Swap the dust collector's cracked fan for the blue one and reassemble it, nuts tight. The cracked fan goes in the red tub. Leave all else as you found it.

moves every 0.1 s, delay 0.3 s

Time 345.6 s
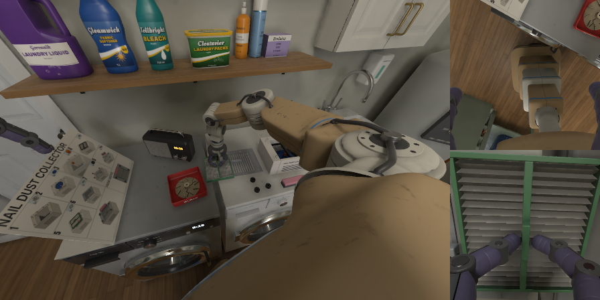C544 R492652379500600500402500479009t500488646i500514647e527554348 L416539280500600500571500571126t500575646i500426647e438477217 E455544

Rt500515492i500477488
Rt500522487i500470481
Rt500521488
Rt500522488i500470482
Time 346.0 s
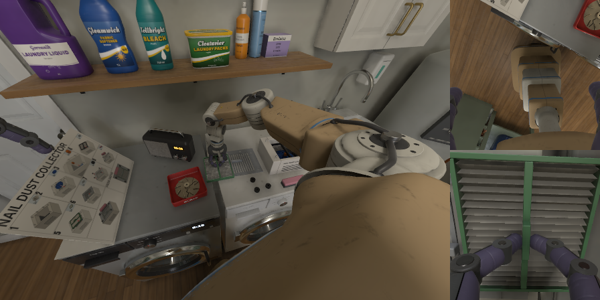C544 R492652379500600501402500479004t500490647i500511648e527554348 L416539280500600500571500571126t500575646i500426647e438477217 E455544

Rt500521489
hold
R500498498
hold
hold
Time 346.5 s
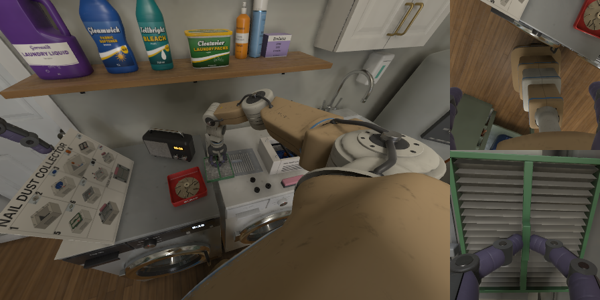C544 R492652379500600500402500479001t500491645i500510646e527554348 L416539280500600500571500571126t500575646i500426647e438477217 E455544

R501492497
R501486497
R501483498
R501480498500499500500e502486502
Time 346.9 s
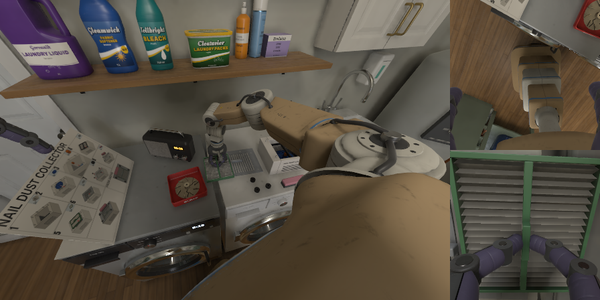C544 R492652379500600500402500479001t500491646i500510646e527554347 L416539280500600500571500571126t500575646i500426647e438477217 E455544

R508472499500496500500
R516463501500491500500
R526460502500487500500
R533463503499484500500
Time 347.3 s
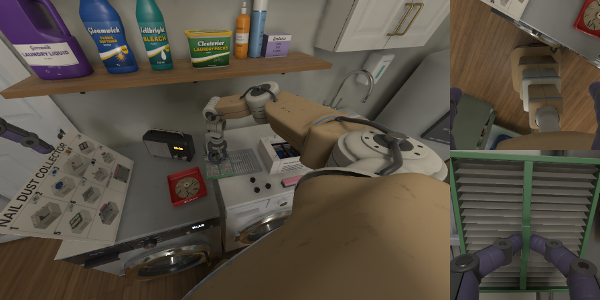C544 R492645379499600501402500478001t500491646i500510646e530549349 L416539280500600500571500571126t500575646i500426647e438477217 E455544

R539467504499481500500
R542471505500480499500
R545475505500479499500
R546478505500479499500
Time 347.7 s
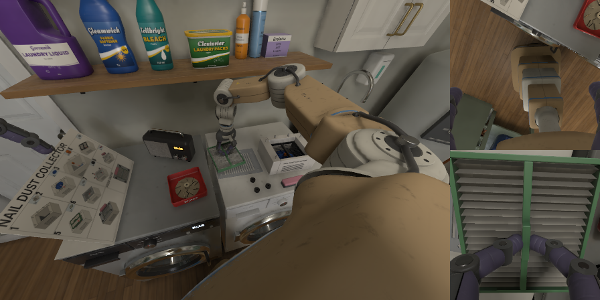C544 R504629381499600501409499459001t500491646i500509646e543539352 L416539280500600500571500571126t500575646i500426647e438477217 E455544

R547481505500479499500
R548484506500478499500
R548486506500478500500e527494492
R549487506500478500500
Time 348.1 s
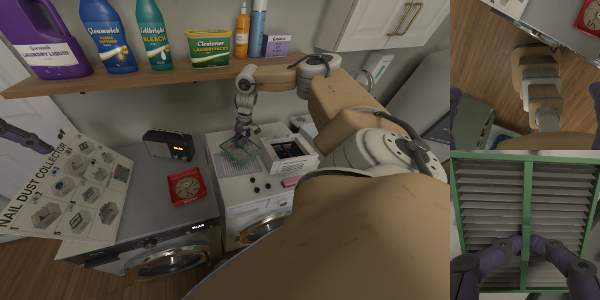C544 R523619384499600501426500433001t500491646i500509646e560533351 L416539280500600500571500571126t500575646i500426647e437477217 E455544

R550489506500478499500
R550491505500477499500
R548493506501477499500
R550494506501477499500
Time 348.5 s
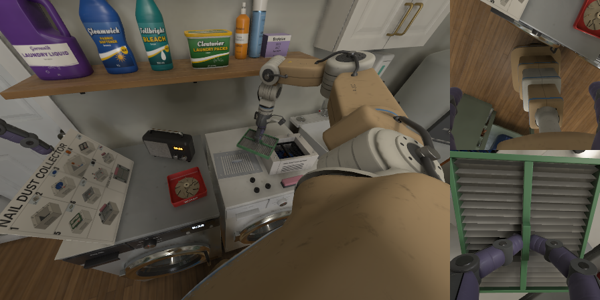C544 R544614388498600500452499412001t500491646i500509646e575531347 L416539280500600500571500571126t500575646i500426647e437477217 E455544

R551496506501476499500
R550499506500476499500
R545504506501476499500
R539508506501478499500
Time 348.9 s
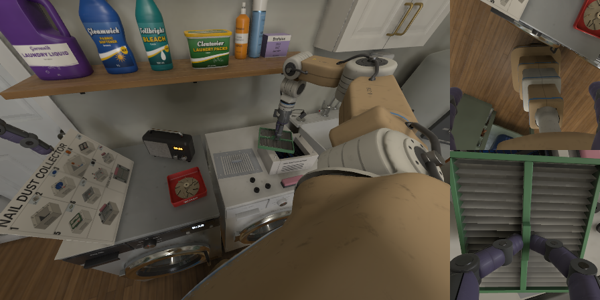C544 R565612391498600500484499401001t500491646i500509646e584532343 L416539280500600500571500571126t500575646i500426647e437477217 E455544

R523510502501487499500
R508510499501495498500
R501506498
hold
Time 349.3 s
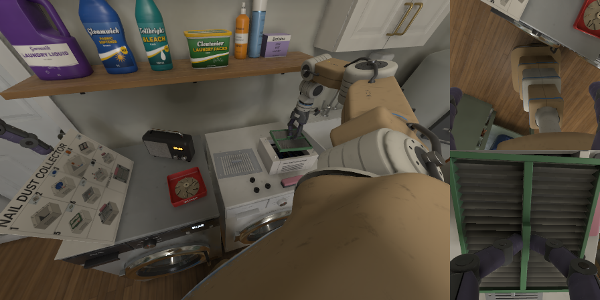C544 R583616394498600499516499401001t500491646i500509646e585534342 L415539280500600500571500571126t500575646i500426647e437477217 E455544

hold
hold
hold
hold
R499497498
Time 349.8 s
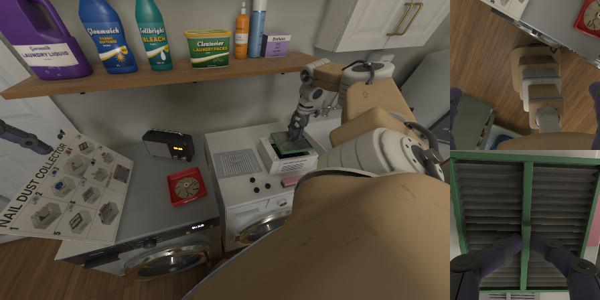C544 R584618394500600500518500402001t500491646i500509646e585535343 L415539280500600500571500571126t500575646i500426647e437477217 E455544

hold
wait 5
R501499497495500502500e475495511
R502500497490500503500
R498502501493499503500e446523521
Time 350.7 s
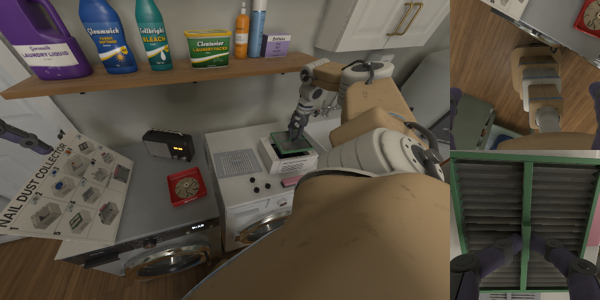C544 R584618394500600500518500402001t500491646i500509646e585535343 L415539280500600500571500571126t500575646i500426647e437477217 E455544

R495510500497499502500e464531512
R499512497e482525504
R502508496e494513501
R501504496e499505500
